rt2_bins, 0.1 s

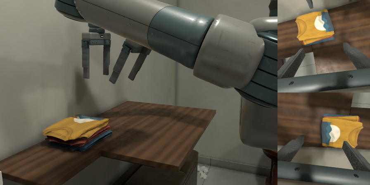R 711 -159 257, 5 1 -100, 8 100 2, 114. L 557 -106 256, 49 1 -87, -8 -100 -5, 114. Base. Camera 87 738 403, 42 -88 -21, -90 -43 -1

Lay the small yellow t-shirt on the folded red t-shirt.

0 118 126 130 127 128 124 9 117 133 130 129 130 125 9 128 128 128
